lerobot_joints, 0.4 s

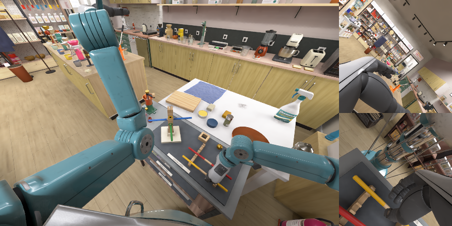R joints 58 49 -89 115 75 -64 -83, 318 -168 100, 38 -5 -92, -74 59 -34, 20, tips 15 30 124, 24 64 125, 6 64 125. L joints 56 -20 5 116 -43 -71 86, 569 268 656, 99 -15 5, -15 -99 0, 96, tips 15 12 123, 21 -106 124, 4 -106 125. Torso joints 510. Base. Camera 101 10 672, 72 9 -69, 13 -99 0
{"right_j1.pos": 58.0, "right_j2.pos": 49.4, "right_j3.pos": -89.5, "right_j4.pos": 115.4, "right_j5.pos": 75.0, "right_j6.pos": -63.7, "right_j7.pos": -83.1, "right_grip.pos": 21, "right_thumb_x.pos": 14.8, "right_thumb_y.pos": 29.6, "right_thumb_z.pos": 124.4, "right_index_x.pos": 24.1, "right_index_y.pos": 64.5, "right_index_z.pos": 125.4, "right_middle_x.pos": 6.5, "right_middle_y.pos": 64.3, "right_middle_z.pos": 125.3, "left_j1.pos": 55.8, "left_j2.pos": -20.4, "left_j3.pos": 5.2, "left_j4.pos": 115.6, "left_j5.pos": -42.6, "left_j6.pos": -70.5, "left_j7.pos": 85.8, "left_grip.pos": 100, "left_thumb_x.pos": 15.1, "left_thumb_y.pos": 12.0, "left_thumb_z.pos": 123.1, "left_index_x.pos": 21.2, "left_index_y.pos": -105.6, "left_index_z.pos": 124.3, "left_middle_x.pos": 4.1, "left_middle_y.pos": -106.2, "left_middle_z.pos": 125.3, "t1.pos": 510.5, "forward.pos": 0.0, "left.pos": 0.0, "turn_left.pos": 0.0}

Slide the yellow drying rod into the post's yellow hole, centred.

{"right_j1.pos": 55.9, "right_j2.pos": 47.8, "right_j3.pos": -91.7, "right_j4.pos": 112.7, "right_j5.pos": 71.9, "right_j6.pos": -63.1, "right_j7.pos": -86.2, "right_grip.pos": 21, "right_thumb_x.pos": 14.9, "right_thumb_y.pos": 30.1, "right_thumb_z.pos": 124.4, "right_index_x.pos": 24.2, "right_index_y.pos": 64.5, "right_index_z.pos": 125.4, "right_middle_x.pos": 6.4, "right_middle_y.pos": 64.3, "right_middle_z.pos": 125.3, "left_j1.pos": 55.9, "left_j2.pos": -20.4, "left_j3.pos": 5.2, "left_j4.pos": 115.6, "left_j5.pos": -42.6, "left_j6.pos": -70.5, "left_j7.pos": 85.8, "left_grip.pos": 100, "left_thumb_x.pos": 15.1, "left_thumb_y.pos": 11.9, "left_thumb_z.pos": 123.1, "left_index_x.pos": 21.2, "left_index_y.pos": -105.6, "left_index_z.pos": 124.3, "left_middle_x.pos": 4.1, "left_middle_y.pos": -106.1, "left_middle_z.pos": 125.3, "t1.pos": 510.4, "forward.pos": -0.2, "left.pos": 0.0, "turn_left.pos": 0.0}
